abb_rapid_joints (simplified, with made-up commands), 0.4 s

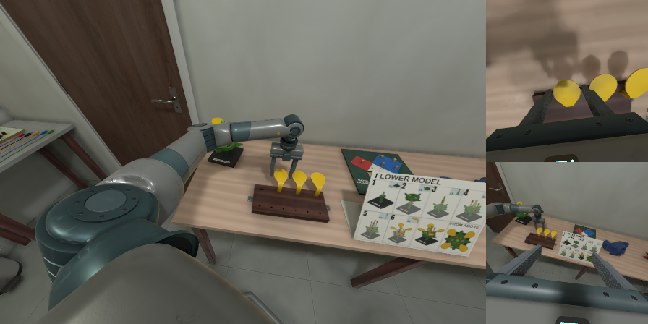R joints 30 99 36 123 -50 84 14, 352 -359 1479, 63 46 -62, 60 -80 2, 128. L joints 65 38 -68 92 -107 97 80, 633 238 929, -4 -2 -100, 51 -86 0, 76. Torso joints 786. Base. Head 39 44. Camera 118 51 1515, 55 46 -70, 63 -77 0
T_ROB_R: MoveAbsJ [30.4,99.5,35.5,122.8,-49.9,84.0,13.7], v10, fine, tool0;
T_ROB_R: g_MoveTo 128.0;
T_ROB_L: MoveAbsJ [65.0,37.9,-67.9,92.1,-106.8,97.0,80.4], v10, fine, tool0;
T_ROB_L: g_MoveTo 76.1;
Set_torso [785.6];
Set_base [0.0,0.0,0.0];
Set_head [39.3,44.1];

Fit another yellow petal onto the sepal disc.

T_ROB_L: MoveAbsJ [64.8,38.0,-68.0,92.1,-107.1,96.6,80.1], v10, fine, tool0;
